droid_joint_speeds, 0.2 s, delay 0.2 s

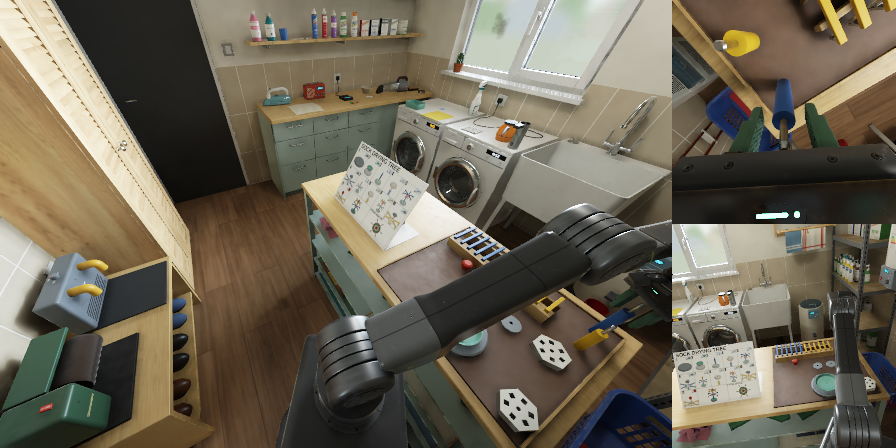R joints 66 71 25 0 84 -162, 303 -706 124, 0 1 -100, 100 10 0, 46. Torso joints 525. Base. Camera -87 7 712, 73 10 -68, 13 -99 0

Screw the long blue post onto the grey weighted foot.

[0.00, 0.01, 0.01, 0.00, -0.02, 0.00, 0.58, 0.000, 0.000, 0.000, 0.00]
